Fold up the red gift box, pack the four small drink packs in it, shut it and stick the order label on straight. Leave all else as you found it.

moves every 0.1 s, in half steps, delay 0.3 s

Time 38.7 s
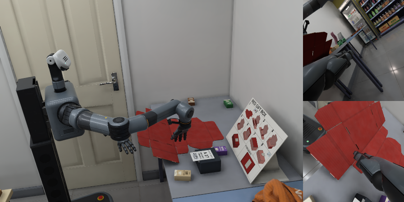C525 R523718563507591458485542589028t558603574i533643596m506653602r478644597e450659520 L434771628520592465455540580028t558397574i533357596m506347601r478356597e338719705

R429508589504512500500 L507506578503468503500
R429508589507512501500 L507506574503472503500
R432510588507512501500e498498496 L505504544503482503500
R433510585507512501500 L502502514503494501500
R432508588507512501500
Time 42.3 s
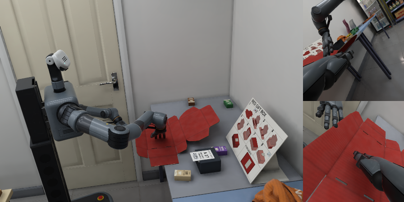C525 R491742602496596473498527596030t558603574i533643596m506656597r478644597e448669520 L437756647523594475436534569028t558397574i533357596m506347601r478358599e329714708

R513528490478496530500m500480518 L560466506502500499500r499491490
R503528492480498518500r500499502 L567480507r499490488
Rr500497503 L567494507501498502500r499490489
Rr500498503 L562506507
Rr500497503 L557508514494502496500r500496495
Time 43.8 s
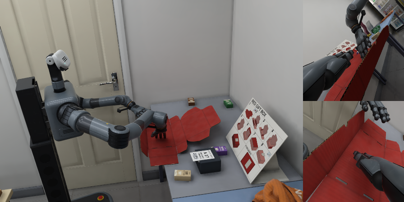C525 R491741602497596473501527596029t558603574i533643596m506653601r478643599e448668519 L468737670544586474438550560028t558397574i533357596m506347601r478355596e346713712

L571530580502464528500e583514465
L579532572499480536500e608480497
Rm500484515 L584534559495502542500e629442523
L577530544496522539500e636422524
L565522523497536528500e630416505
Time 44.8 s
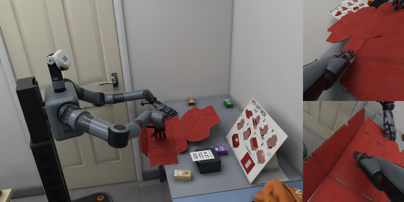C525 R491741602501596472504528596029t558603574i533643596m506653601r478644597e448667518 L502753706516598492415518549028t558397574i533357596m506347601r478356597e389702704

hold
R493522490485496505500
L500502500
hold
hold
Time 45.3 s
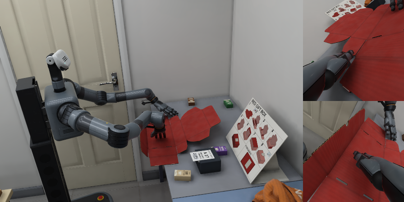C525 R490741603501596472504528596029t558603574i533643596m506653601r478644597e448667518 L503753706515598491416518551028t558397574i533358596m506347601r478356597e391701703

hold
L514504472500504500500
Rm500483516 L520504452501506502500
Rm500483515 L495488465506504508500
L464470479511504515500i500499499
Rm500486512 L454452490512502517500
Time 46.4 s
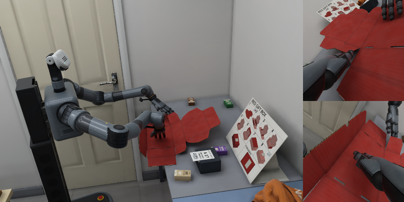C525 R490741602502596473503527596027t558603574i533643596m506650604r478644597e447667518 L495743697504600498416505553028t558397574i533357597m506347601r478356597e387702707

L516470425514502522500
Rm500489510 L527486420516502526500
Rm500490510 L536508420518500529500
L532518426518500529500
Rm500490510 L493488450511500515500
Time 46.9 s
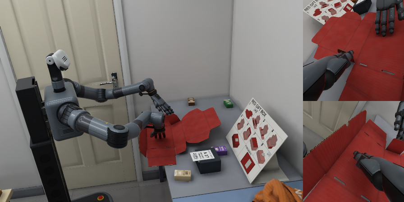C525 R490741602502596473503527596027t558603574i533643596m506651603r478644597e447667518 L492730684489599508416487553028t558397574i533357597m506347601r478356597e395696705

Rm500490510 L447452476
L422438492494502496500
R495522498 L415440497486502498500
Rm500490510 L409458504470504502500
R495524494 L401476514451506504500e414552552
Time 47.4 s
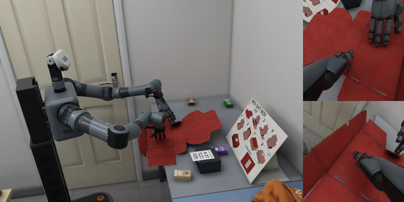C525 R490741602501596473502527596028t558603574i533643596m506653602r478644597e447667518 L492725665469593520422463550029t558397574i533357596m506347602r478356597e406690695

L393492526443504500500e386566545
L387506531440500494500e361578528
Rm500491509 L388524533444492484500e336586506
L390540534449486475500e315584479
L398556537456482465500e304572446
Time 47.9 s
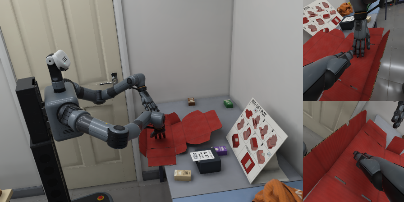C525 R490741602501596473503527596028t558603574i533643596m506652602r478644597e447667518 L466714665473596490423484562029t558397574i533357596m506347602r478356597e384703708

R496522495 L411572540466478458500e310554415
L428586546479476454500e336534399
L446596551493476455500e375516399
Rm500492508 L469600553509480463500
L492600556524484471500
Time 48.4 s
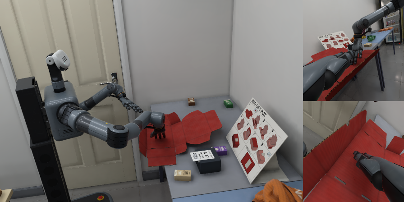C525 R490741602502596473503527596028t558603574i533643596m506652602r478644597e447667518 L438726673505586449419533548029t558397574i533357596m506347602r478356597e336723697

L517594558539486489500
L533580553546486505500
L526546534534492507500
hold
L503502503503498501500
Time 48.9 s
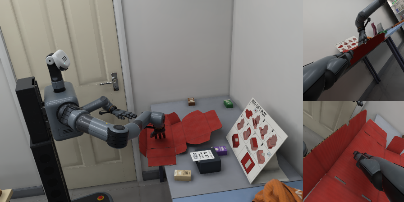C525 R490741602501596472503528596028t558603574i533643596m506653601r478644597e447667518 L431749686539583460425553540029t558397574i533357596m506347602r478356597e318726680

hold
hold
L533484505503510507500
L563468509508520514500
L574458513512524517500
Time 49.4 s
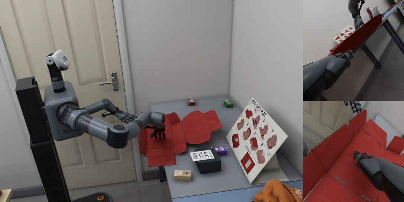C525 R490741602501596472503528596028t558603574i533643596m506653601r478644597e447667518 L435757692537590479421543545029t558397574i533357596m506347602r478356597e319726681

L569456513515526518500
Rm500492509 L563448509519530522500e610472569
L559444504524534524500m500499499
L555444495528534523500
L551448486530534522500
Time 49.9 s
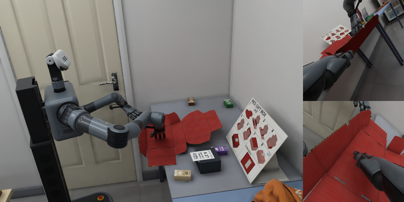C525 R490741602502596472503528596028t558603574i533643596m506653601r478644597e447667518 L448749694523596481427529561028t558397574i533357596m506348602r478356597e338723697

Rm500492508 L545452478530536522500m500498498
L538456472530536517500m500498497
L531464462530538513500m500499499
Rm500492509 L525472454528542509500
L516484449526544508500
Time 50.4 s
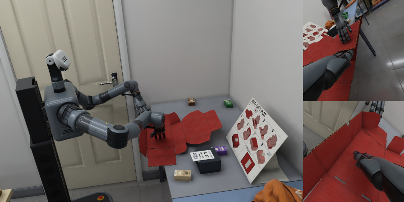C525 R490741602502596472503528596029t558603574i533643596m506653601r478644597e447667518 L461734693498600504449496586028t558397574i533358597m506348602r478356597e369710710

R495518498 L513490450522538505500m500501501e547460496
R497502512m500492508 L519462469503514501500e534458507
R498482529m500493507 L524428489482486495500e514458520
R501454541485498505500m500493507 L502426504468470488500i500499499e473484532
R507430550486498502500m500496504 L474442510462462480500
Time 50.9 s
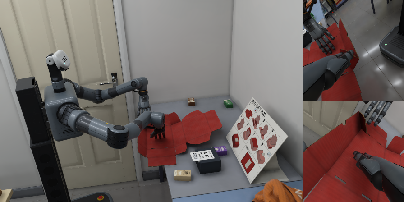C525 R490741602501596472503528596029t558603574i533643596m506653601r478644597e447667518 L467727681496595532486468594028t558397574i533358597m506347601r478356597e387698710

R515424572485500500500m500504496 L455468516462458475500i500500501
R521432594485500500500m500507493 L447492519464458474500
R524442607487500499500m500507493 L445520525469456475500
R525448609487500499500m500504496 L445544529471454476500
R522450611487498499500 L442568533473454475500
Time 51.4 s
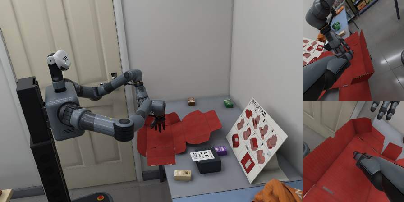C525 R491728614499593463502537593025t558603574i533643596m506645610r478644597e454665530 L465711680505600506459496591029t558397574i533356595m506347602r478356597e376698717

R517458606488498499500e506472635 L444586536476456476500e348566431
R511492578493500499500 L453598541481460478500e370552416
R507528545497500497500 L464606542483462481500
R506558517 L474608540484466485500
R505574502 L483608541485472487500
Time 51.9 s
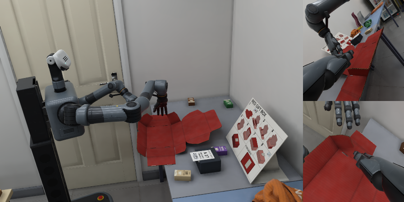C525 R497713643499587452501548587029t558603574i533643596m506653602r478644597e461660566 L451724688531594487429531563029t558397574i533357597m506347602r478356597e337716708

R503582497500500500500 L491610544486476489500
R502586495 L501612546484476490500
R500566491 L508608547484478490500e520522467
R499546483 L512596545484482490500e537522475
R498530481m500497503 L508558527490490493500
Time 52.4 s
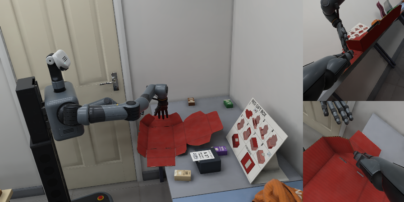C525 R498728649499587450502550587029t558603574i533643596m506653602r478645596e459666574 L444753699548586485420550534028t558397574i533357597m506347602r478356597e319723689

R500526489m500496504
Rm500495505 L503504503
Rm500494506
Rm500496504
Rm500496505 L503502501
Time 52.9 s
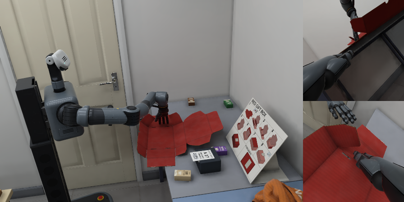C525 R498737647500589454502546589031t558603574i533643596m506657596r478644597e459670571 L446772708557581483421559518028t558397574i533357597m506347602r478356597e325727683

Rm500495507
Rm500494508 L502502504
hold
Rm500494508
Rm500493509
hold
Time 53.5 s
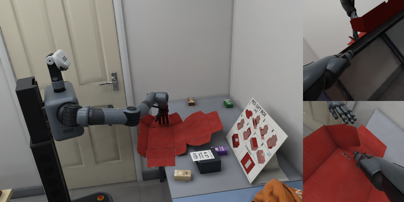C525 R498737647500589455502545589031t558603574i533643596m506657595r478644597e459671570 L446772708556581483421559518028t558397574i533357597m506347602r478356597e325727683

R493516490m500492510 L506500489
R481516478m500491511 L509496467498502501500
R471516469m500490512 L509492463
R466516465 L504494480500502500500
R472516471m500488514
R485516482m500487515
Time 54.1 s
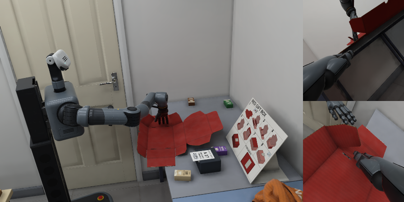C525 R497737646501589455503545589031t558603574i533643596m506658595r478644597e459671568 L447772705556581483421559518028t558397574i533357597m506347602r478356597e325727683

R493516490m500486515
Rm500485516
Rm500484517
Rm500483517
Rm500482518
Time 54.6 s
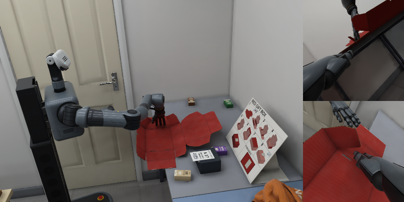C525 R492737642501589455503545589031t558603574i533643596m506657596r478644597e459671561 L447771702556581482421559519028t558397574i533357597m506347602r478356597e324727682

Rm500482518 L501500497
Rm500482518
Rm500482517
Rm500482517
hold
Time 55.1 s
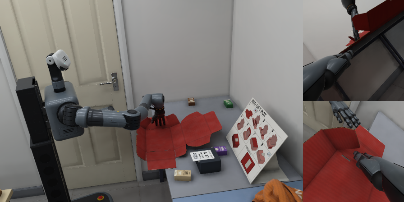C525 R492736643501590456503544590029t558603574i533643596m506655599r478644597e459671561 L447771702556581482421559519028t558397574i533357597m506347602r478356597e324727682

Rm500482516 L506502499
L522498495500498500500
L542494490500496500500
L549494487500496500500
L547490487502496499500
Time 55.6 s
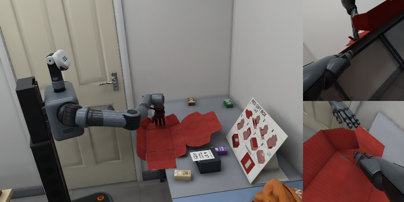C525 R492736643501590456503544590029t558603574i533643596m506653601r478644597e459671561 L447771702556581482421559519028t558397574i533357597m506347602r478356597e324727682

L528474494503500501500
L512456501505504502500
L503446503505506502500
L509446505506510499500i500502501
L531458515519522494500i500501501
